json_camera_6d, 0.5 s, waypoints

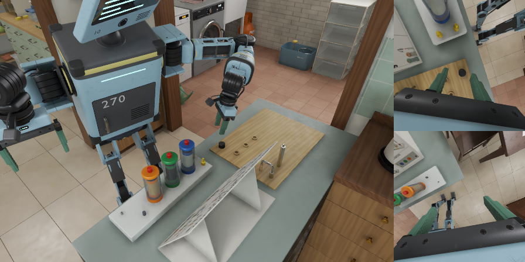R -400 64 676, 2 78 63, -83 37 -43, 110. L 97 -16 1108, -18 80 58, -25 -61 76, 52. Base. Camera 1650, -2 -78 -63
{"right": {"position": [-0.400, 0.064, 0.676], "rotation": [0.561, 0.508, -0.653, -0.827, 0.367, -0.425], "gripper": 0.110}, "left": {"position": [0.097, -0.016, 1.108], "rotation": [-0.951, 0.004, -0.309, -0.248, -0.606, 0.756], "gripper": 0.052}, "base": [0.000, 0.000, 0.000]}

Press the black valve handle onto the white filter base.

{"right": {"position": [-0.400, 0.064, 0.676], "rotation": [0.561, 0.509, -0.653, -0.827, 0.366, -0.426], "gripper": 0.110}, "left": {"position": [0.116, 0.028, 1.181], "rotation": [-0.933, -0.061, -0.354, -0.246, -0.610, 0.754], "gripper": 0.052}, "base": [0.000, 0.000, 0.000]}
